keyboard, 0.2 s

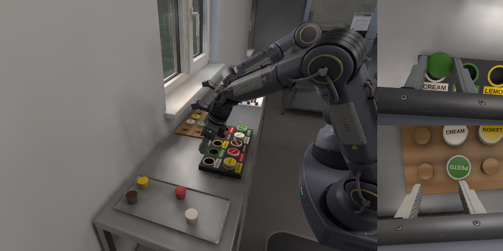R 80 479 924, -39 91 15, 37 0 93, 54. L 46 468 679, -32 94 12, 37 1 93, 37. Base. Camera 556, -1 49 87, 100 3 0

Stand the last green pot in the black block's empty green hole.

R> a11 w28 L> d25 r1 w29 x3
